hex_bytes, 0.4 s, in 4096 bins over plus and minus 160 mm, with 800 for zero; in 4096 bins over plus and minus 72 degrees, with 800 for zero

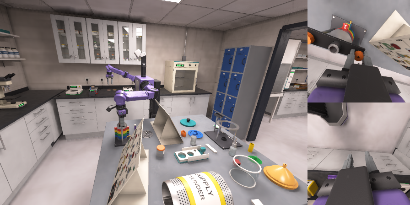R -598 334 1779, 0 100 0, -87 0 -50, 38. L -224 463 860, 0 100 0, 44 0 -90, 27. Base. Camera 646, 1 32 95, 100 -4 0

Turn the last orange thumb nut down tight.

80080080080080080097B7FD8017FC8048032C39C7800800800
